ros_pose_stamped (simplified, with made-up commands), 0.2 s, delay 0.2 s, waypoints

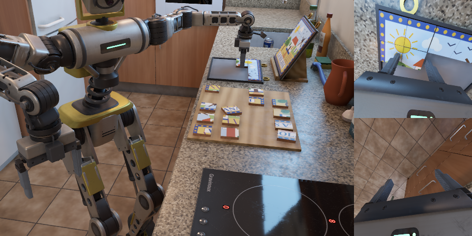R 410 -396 72, 0 0 -100, 0 100 0, 110. L 115 711 25, -5 5 -100, 60 -80 -7, 67. Base. Camera 1072 -652 584, -63 62 -47, 69 72 1
right_pose: {position: {x: 0.4102, y: -0.3965, z: 0.0720}, orientation: {x: 0.000, y: 1.000, z: 0.000, w: 0.000}}
right_gripper: {position: 0.1100}
left_pose: {position: {x: 0.1154, y: 0.7115, z: 0.0249}, orientation: {x: -0.948, y: -0.317, z: 0.016, w: 0.034}}
left_gripper: {position: 0.0670}
base: {forward: 0.0000, left: 0.0000, turn_left: 0.000}

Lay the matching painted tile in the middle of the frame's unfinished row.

left_pose: {position: {x: 0.1200, y: 0.7056, z: 0.0452}, orientation: {x: -0.949, y: -0.313, z: 0.012, w: 0.030}}
base: {forward: -0.0004, left: 0.0000, turn_left: 0.000}
